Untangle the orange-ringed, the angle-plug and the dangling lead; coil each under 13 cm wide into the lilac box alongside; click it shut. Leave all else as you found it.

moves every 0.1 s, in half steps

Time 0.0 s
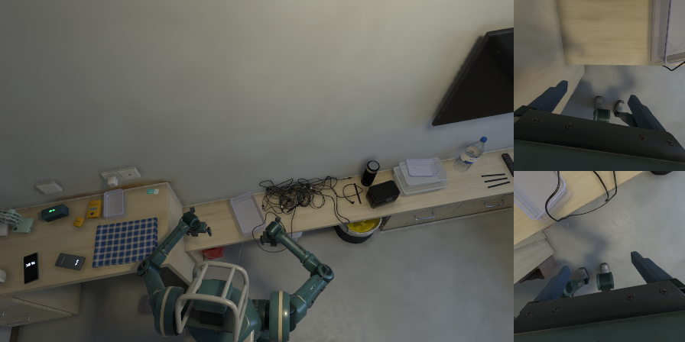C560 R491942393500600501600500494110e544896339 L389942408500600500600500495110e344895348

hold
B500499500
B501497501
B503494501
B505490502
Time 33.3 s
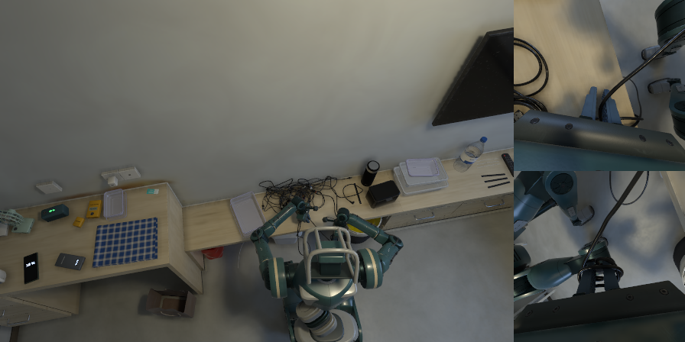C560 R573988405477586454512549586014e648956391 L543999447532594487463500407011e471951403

R375432422463498567500e476528488 L497500503500508500500
R369418446472502572500 L497500503499506496500
R371406479482510574500 L499498504490504475500
R374398509490518574500 L497498503479500452500
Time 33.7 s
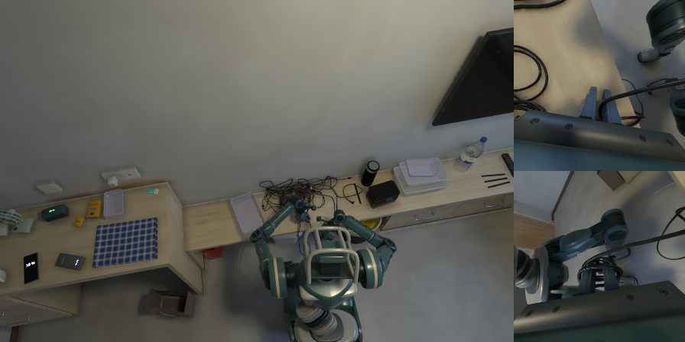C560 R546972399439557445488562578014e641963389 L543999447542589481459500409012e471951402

R390394539502526570500 L497498505477496449500
R406392566511532566500 L497498505484494463500
R427396591518540562500 L499500504491492479500
R447404611522546555500 L500504502496490493500
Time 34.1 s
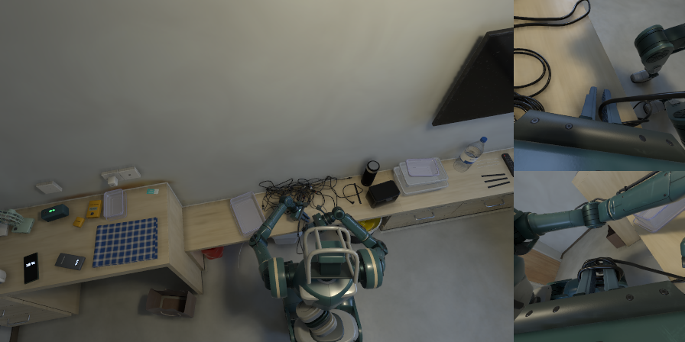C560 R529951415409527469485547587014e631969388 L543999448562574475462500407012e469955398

R468420624528552544500 L500504502499488498500
R485432630531556534500 L500504502500488500500
R498456592523540522500
R501478539512518511500 L502504500500496500500
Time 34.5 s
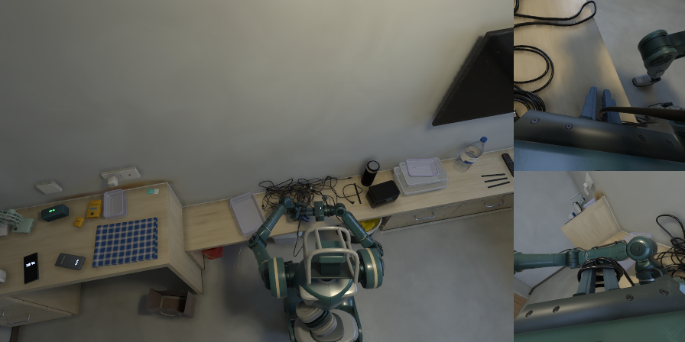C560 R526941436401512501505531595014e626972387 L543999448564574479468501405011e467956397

R501488506
hold
hold
R498496500
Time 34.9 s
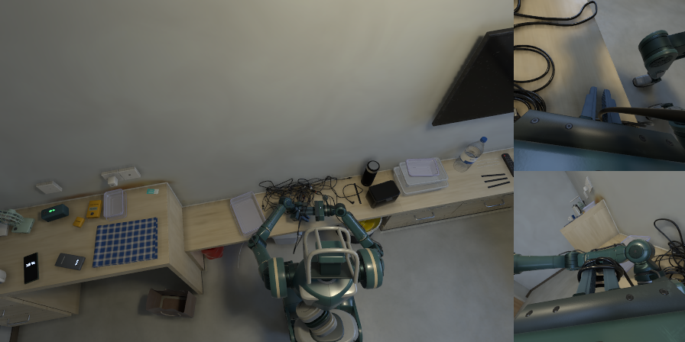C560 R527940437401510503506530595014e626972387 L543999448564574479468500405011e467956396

hold
hold
R511492558516526502500 L500506498500496500500
R524488615529554501500 L500506498500490500500
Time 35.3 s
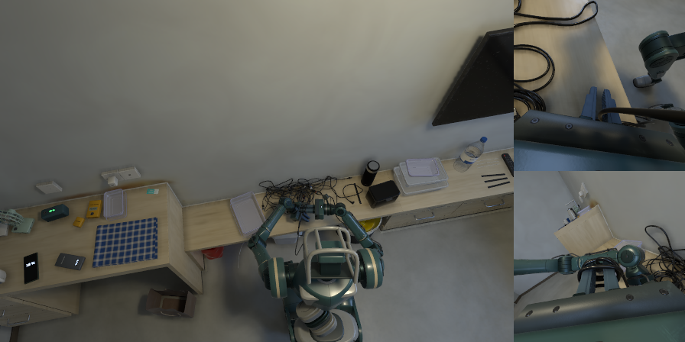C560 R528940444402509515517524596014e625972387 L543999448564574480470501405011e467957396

R538496641534566494500 L500506498500480502500
R549504639534568486500e483506502 L499510496500470502500
R562518634531566473500e474506504 L499514494500466500500
R574534627523564462500e470506505 L499514494500466498500
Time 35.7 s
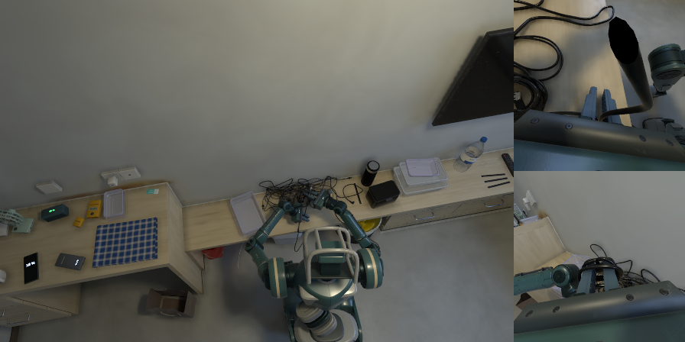C560 R538944471420515559559500580014e622973387 L543998449567574493490499401011e463959393

R592554615516560452500e476502506 L500512492502466500500
R603570601507556444500e482500506 L498514489503468505500
R609596568494546439500e495500503 L503506497502472525500
R619600543486540437500e510498500 L499510498497478549500
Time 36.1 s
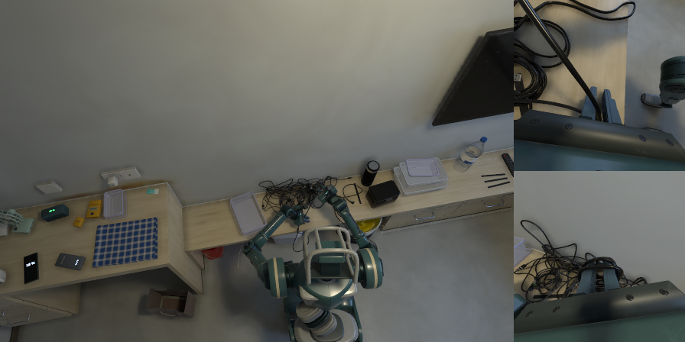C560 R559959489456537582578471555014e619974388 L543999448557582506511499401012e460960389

R625604510476532437500 L499506498496486552500
R624604479466526434500 L496506499496494544500
R618600444455518438500 L496504499498506526500
R607592417448510442500 L496502499500518510500
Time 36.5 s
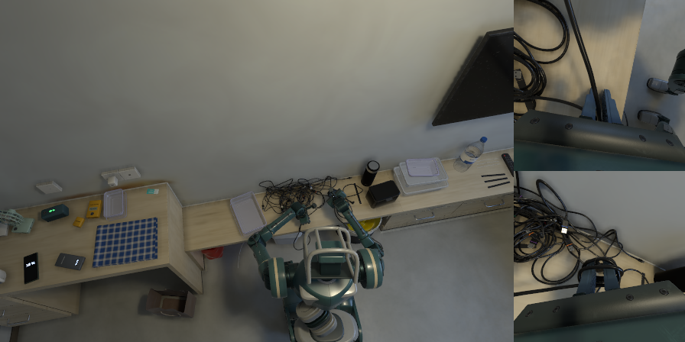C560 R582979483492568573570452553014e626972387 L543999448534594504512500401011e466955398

R589578388440502451500 L497502497500526502500
R573568369432496457500 L498500500500530500500
R551552356428490466500 L498500500500532498500
R530540351425484478500 L498500500500534500500
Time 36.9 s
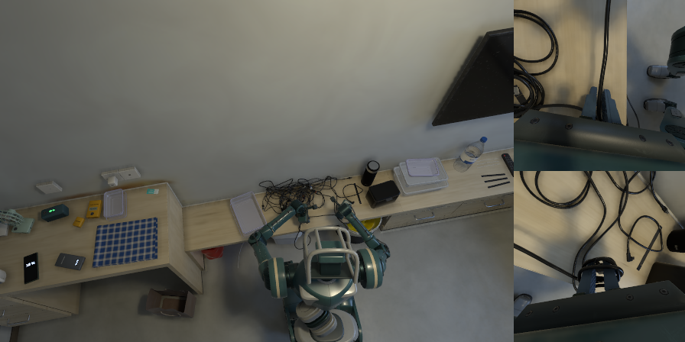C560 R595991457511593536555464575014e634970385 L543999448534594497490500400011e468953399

R506526357428480491500e530480505 L498500500500532500500
R491516366432480500500e560448525 L498498501500530500500
R479506367434478509500e567438531 L498498501500524500500
R464500360431476520500e550450522 L498498501500518500500
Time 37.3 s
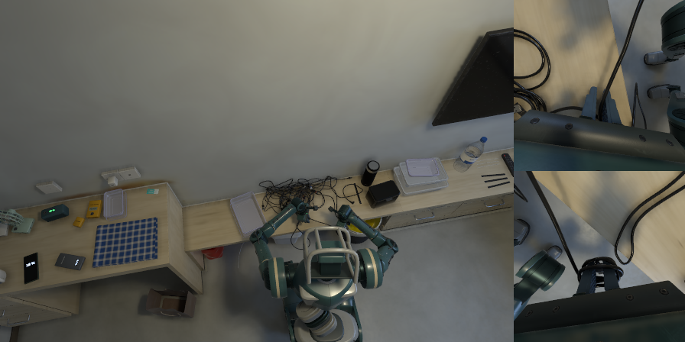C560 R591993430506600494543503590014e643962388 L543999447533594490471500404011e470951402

R444490359432476533500e534464512 L497500503500512500500
R425480367436478542500e524470510 L497500503500510500500
R407466381444482552500e518472512 L495500503500510500500
R393454396452486561500e506488508 L495500505500508500500
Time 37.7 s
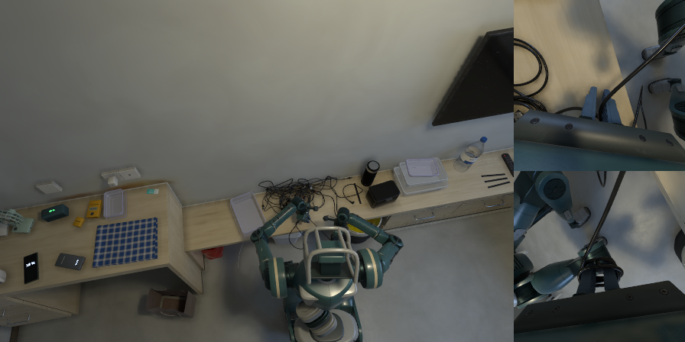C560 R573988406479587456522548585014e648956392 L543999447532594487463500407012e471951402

R382438418463492567500e489516495 L497498505500508500500
R373424438470498573500e470538487 L497498505499508498500
R374410469482506576500e459544484 L495498505491504479500
R374400501492512576500e452544486 L497498505480500454500
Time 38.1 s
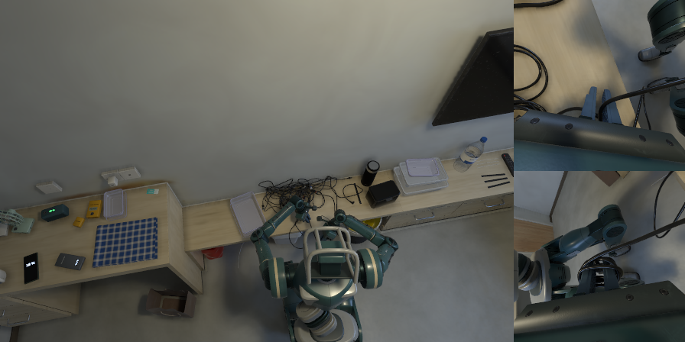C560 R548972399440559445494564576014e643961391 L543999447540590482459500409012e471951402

R385394532503520575500e449540488 L495498505478496447500
R401394560510528570500e451536490 L497498505483494459500
R424398586517536564500e457530490 L499498504489494477500
R446406606526544556500e463524491 L501500502494492490500
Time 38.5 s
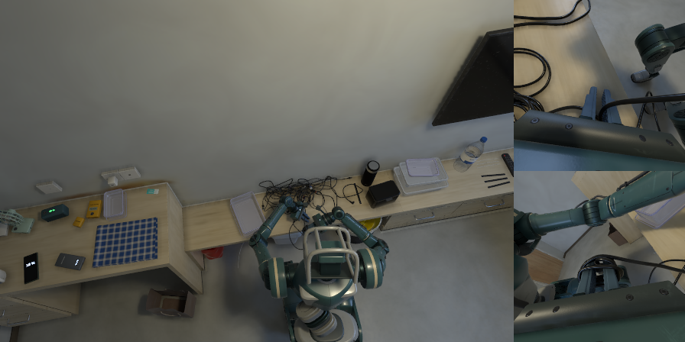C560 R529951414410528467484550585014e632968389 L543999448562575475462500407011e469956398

R467420622530550544500e471518491 L500502502499490498500
R485434632535556535500e477514492 L500502500498488500500
R503454641537562525500e485510492 L500502500498488500500
R517472642538566513500e491508494 L502502500500490500500
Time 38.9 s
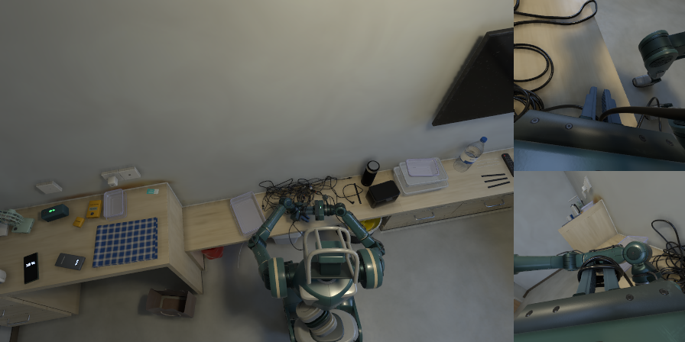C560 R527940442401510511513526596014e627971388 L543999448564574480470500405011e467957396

R532490641535566500500e494504499 L500502500500484500500
R545502638533566490500e489504502 L500504498500474500500
R558522635530566476500e481506502 L500506498500468500500
R568536628524564467500e471508501 L500504498500466500500
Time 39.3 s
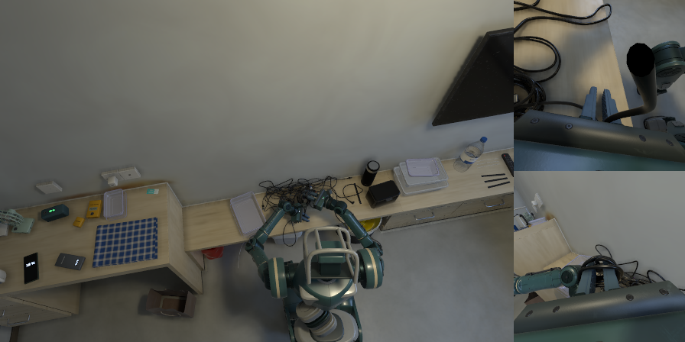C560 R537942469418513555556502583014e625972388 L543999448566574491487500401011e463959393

R582554619517562457500 L499506496500466500500
R596568605511558447500 L499508494500466500500
R611580584502550441500 L498514491500472516500
R625590563493544435500 L498516489500476541500
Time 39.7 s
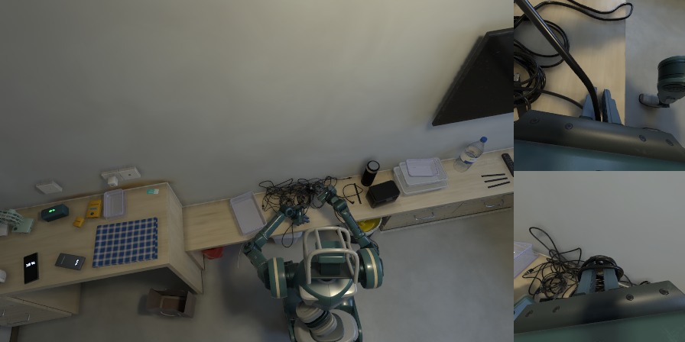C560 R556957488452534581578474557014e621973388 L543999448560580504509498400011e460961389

R620608523477534433500 L500504500500482551500
R624608491468530435500 L498502501497492549500
R619604457460522437500 L498502501498504533500
R610596426451514441500 L498502500501514515500
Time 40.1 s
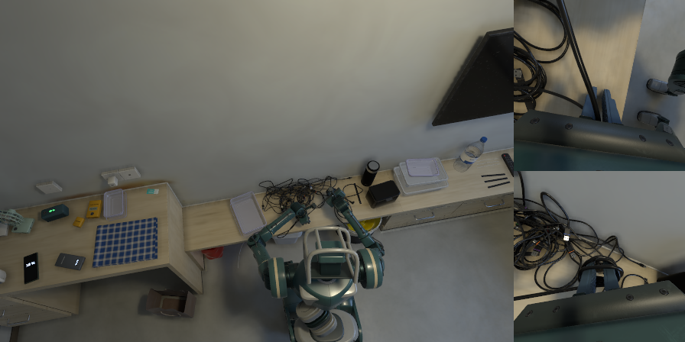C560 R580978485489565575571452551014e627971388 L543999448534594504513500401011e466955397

R597586398443504447500 L499502498499522504500
R578572375435498455500 L498500500500528500500
R557558359430490465500 L500498502500532498500
R537544348427486472500 L498498500500534498500
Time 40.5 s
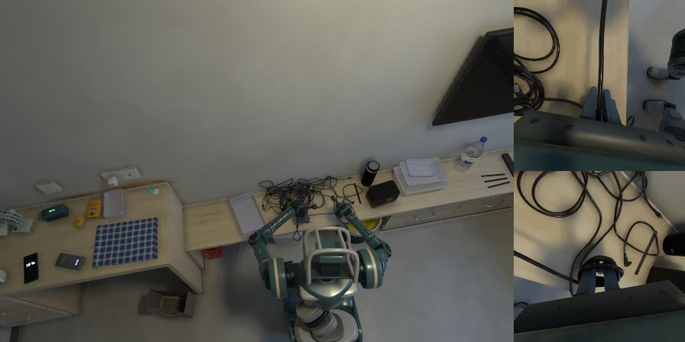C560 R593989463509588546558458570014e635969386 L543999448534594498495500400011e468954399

R514532347423480486500e518490500 L500498500500534500500
R493520352425478496500e540464520 L500500502500532500500
R489510384442482502500e549452526 L500500502500524500500
R497504436467490500500e529468515 L500500500500512500500
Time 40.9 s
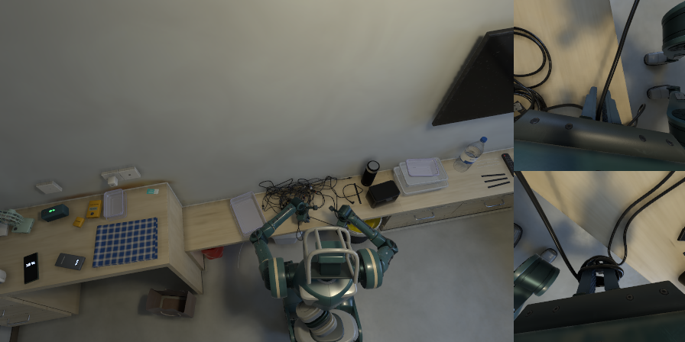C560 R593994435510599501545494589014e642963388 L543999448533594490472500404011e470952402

R500502473485496501500e509488504
hold
hold
hold
L498500500500500500497
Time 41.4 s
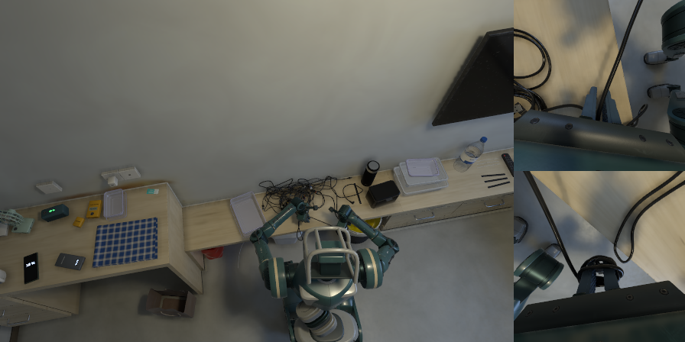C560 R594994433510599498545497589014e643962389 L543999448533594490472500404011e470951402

L498500500500500500497
hold
hold
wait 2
R479498443472490512500e511488505 L500500502500504498500
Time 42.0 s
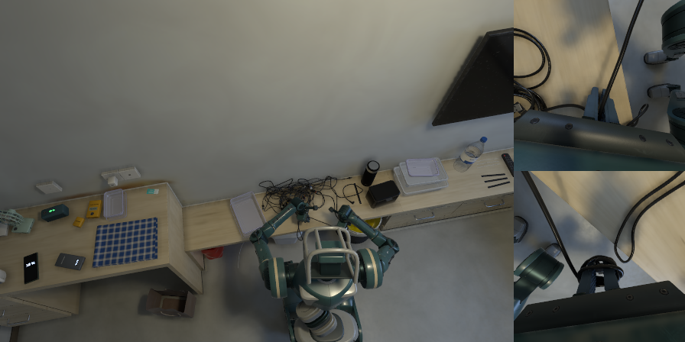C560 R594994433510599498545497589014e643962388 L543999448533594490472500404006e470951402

R455494388444480526500e517482506 L500500502500508498500
R433484369437478538500e521478507 L500498500500510500500
R416472381443482548500e519478509 L500498500500512500500
R396456393449486558500e514478512 L500500502500512500500
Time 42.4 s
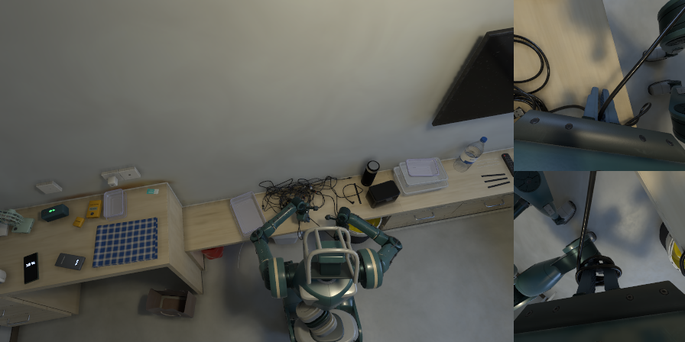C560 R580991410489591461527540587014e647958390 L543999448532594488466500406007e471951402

R386444411458492564500e497498503 L498500501500510500500
R374430433469498571500e479524493 L497500503498508500500
R370418458478504575500 L497500503496506493500
R371404489488512575500 L497498505487502470500
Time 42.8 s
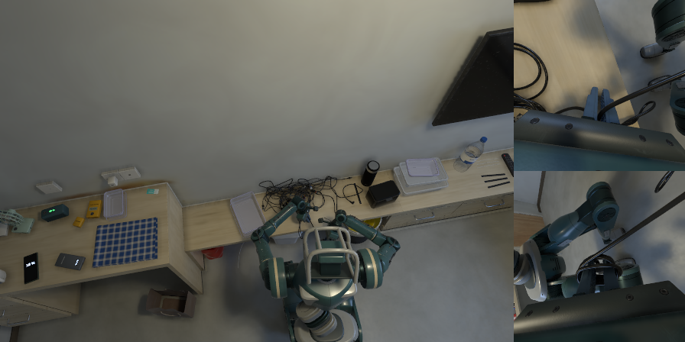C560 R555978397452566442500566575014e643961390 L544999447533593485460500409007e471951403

R376396517496518575500 L495498505477500449500
R391394550507526572500 L494500507477496449500
R408394574517534568500 L497500505484494465500
R429398600524544561500 L497502503492492482500
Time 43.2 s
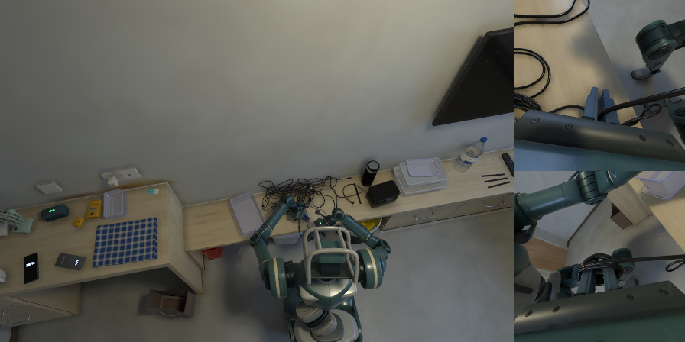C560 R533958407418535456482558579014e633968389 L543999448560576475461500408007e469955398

R449408617530550555500 L500504502496490493500
R471422635535556543500 L500504502498490500500
R490438642538562532500 L500504500498490500500
R510456646538566520500 L500504500498490500500e487500493
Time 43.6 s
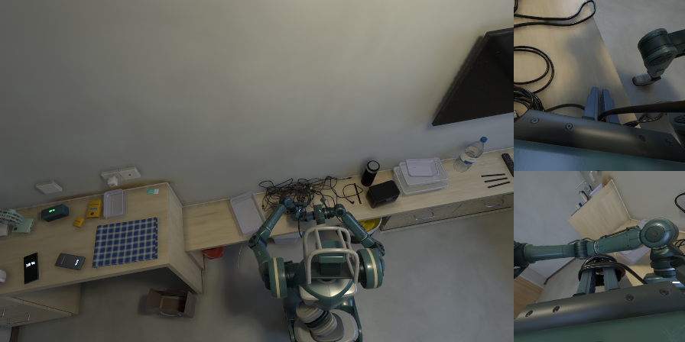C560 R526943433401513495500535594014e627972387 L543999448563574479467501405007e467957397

R524470648539568507500 L500508498498488500500
R537486647538568495500 L500508498500480500500
R549502646537568484500e485502504 L499510496500472500500
R562522636532566471500e478506505 L499512494500468500500
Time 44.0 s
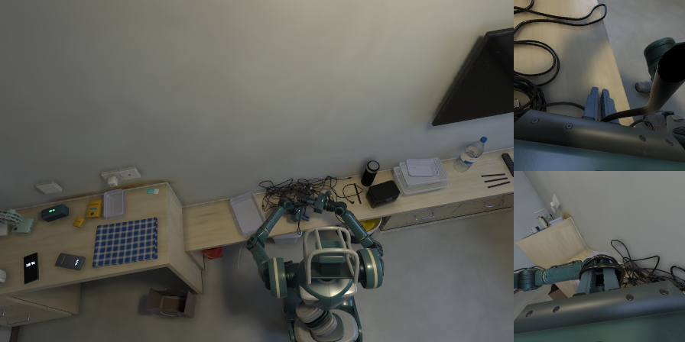C560 R533942462410511543544512589014e625972388 L543998449566574487481500402007e464957394

R576540629526564461500e472506504 L499512494500466500500
R591552617518560451500e476502506 L498516489502468500500
R608562606512554443500e483498510 L497520485503470505500
R625576586503548435500 L496526481504474528500
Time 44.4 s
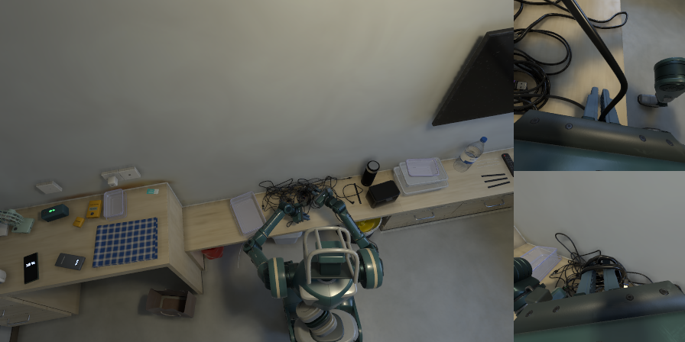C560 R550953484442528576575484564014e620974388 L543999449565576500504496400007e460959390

R613594550488538438500 L499512494504478542500
R584554528494526457500 L496510493502488535500
R543520517 L494510492501494515500
R518502511500504492500 L492510492
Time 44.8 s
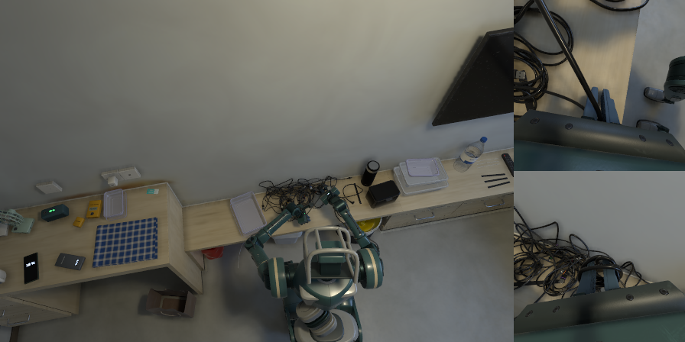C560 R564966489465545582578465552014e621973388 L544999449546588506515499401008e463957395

hold
hold
hold
R559540494486510472500 L494508492499500514500
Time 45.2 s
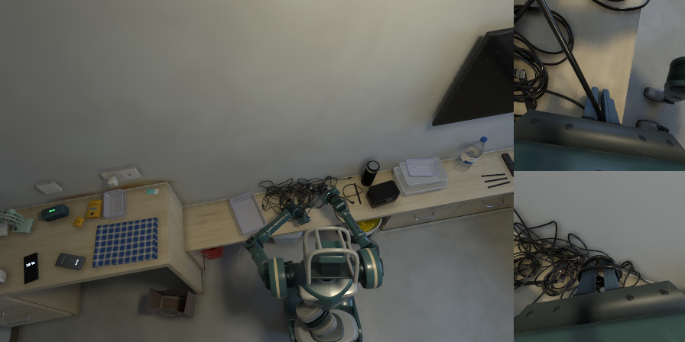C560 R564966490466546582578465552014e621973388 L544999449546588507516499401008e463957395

R605580476471516448500 L494510492497502528500
R622594447458514436500 L497508495499508522500
R612590418449510440500 L495506497500516508500
R592576391440502449500 L496502499502526500500
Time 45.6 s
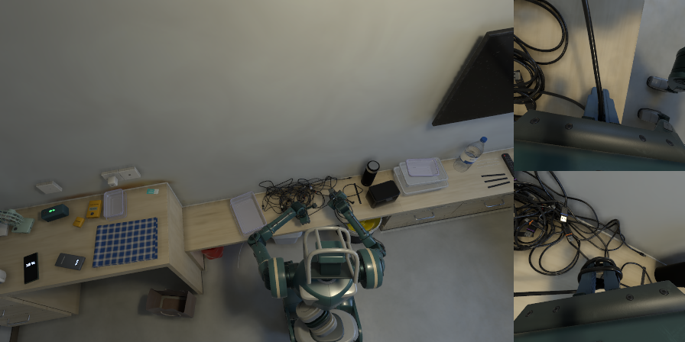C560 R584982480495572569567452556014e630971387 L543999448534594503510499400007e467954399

R569558395445498462500 L498500500502524499500
R538530437466498477500 L498498500500514498500
hold
hold
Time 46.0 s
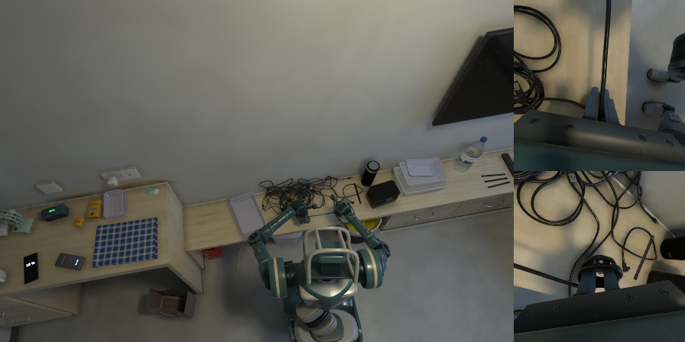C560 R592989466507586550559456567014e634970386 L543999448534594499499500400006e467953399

R500496498502500500500 L500500500500500500500
hold
hold
hold
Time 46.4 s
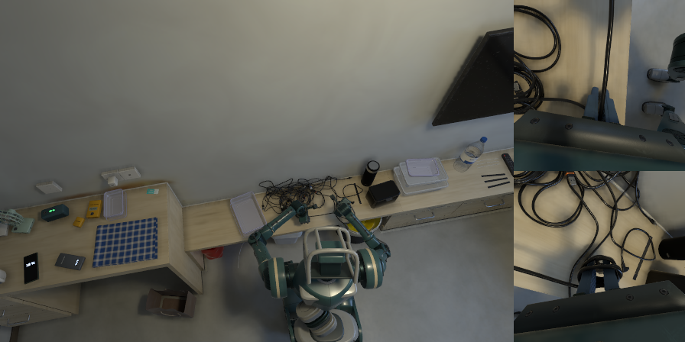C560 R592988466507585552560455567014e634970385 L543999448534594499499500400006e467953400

hold
R517520438466494488500 L498500500500514498500
R529534379435488478500 L496500499500528498500
R520528359426482484500e519486505 L496500499500532500500
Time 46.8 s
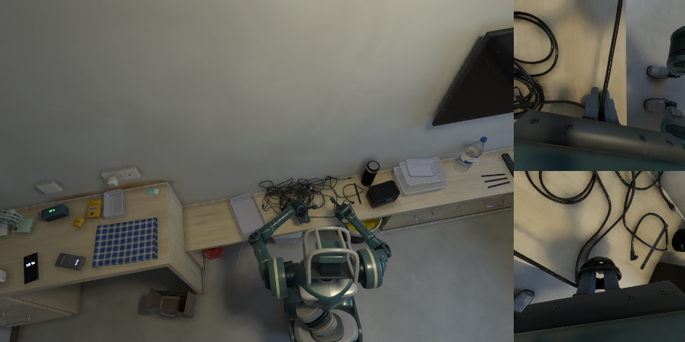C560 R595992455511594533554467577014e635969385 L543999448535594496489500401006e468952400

R500516364429480495500e548456524 L498500500500530500500
R480504361430478508500e562438533 L496500501500526500500
R467498356428478518500e552446525 L495500503500520500500
R446488359430476533500e532464514 L493500504500514500500
